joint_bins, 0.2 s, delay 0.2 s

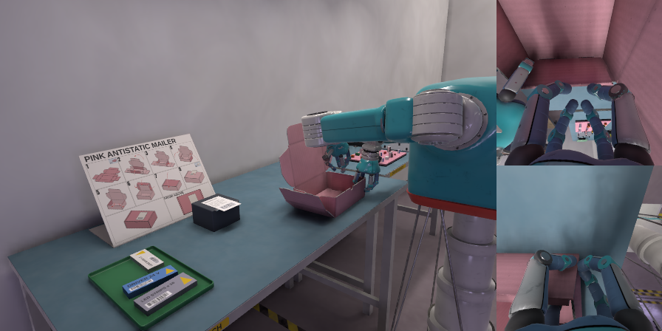R joints 53 37 -62 115 59 -94 -57, 379 -123 827, 8 3 -100, -73 69 -4, 7, tips 0 -14 117, 4 0 116, 0 6 116, -12 0 117. L joints 83 12 -72 68 -96 64 118, 483 -118 906, 6 -40 -92, 69 68 -25, 22, tips 0 24 123, 24 0 124, 0 -12 124, -13 0 123. Torso joints 440. Base. Camera -168 1027 1282, 69 -67 -27, -71 -71 -5

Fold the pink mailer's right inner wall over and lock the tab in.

128 128 128 128 128 128 128 0 128 129 128 128 128 128 128 128 128 128 128 128 128 128 128 128 128 128 128 28 128 128 128 128 128 128 128 131 127 131 128 128 128 128 128 128
